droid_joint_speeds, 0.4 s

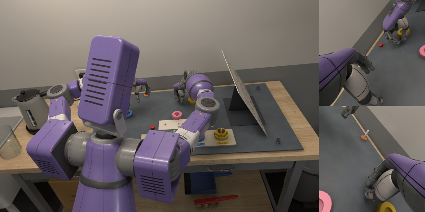R joints 112 21 -81 50 96 -57 -26, 694 -76 53, 0 0 -100, 64 77 0, 8, tips 15 33 124, 24 55 126, 6 57 125, -10 41 62. L joints 122 41 -87 98 68 -67 44, 600 103 124, 1 0 -100, -96 29 -1, 62, tips 15 -8 124, 24 -85 126, 7 -86 125, -10 -40 66. Torso joints 410. Base. Camera -382 -394 855, 74 31 -59, 30 -95 -12

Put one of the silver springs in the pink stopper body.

[0.18, 0.48, -0.10, 1.17, -0.18, -0.04, 0.74, 1.00, -0.004, -0.003, 0.001, 0.000, 0.000, 0.000, 0.000, 0.000, 0.000, 0.000, 0.001, -0.003, 0.00, 0.00, 0.00, 0.00, 0.00, 0.00, 0.00, 0.35, 0.000, 0.000, 0.000, 0.000, 0.000, 0.000, 0.000, 0.000, 0.000, 0.000, 0.000, 0.000, 0.000, 0.000, 0.000, 0.000]
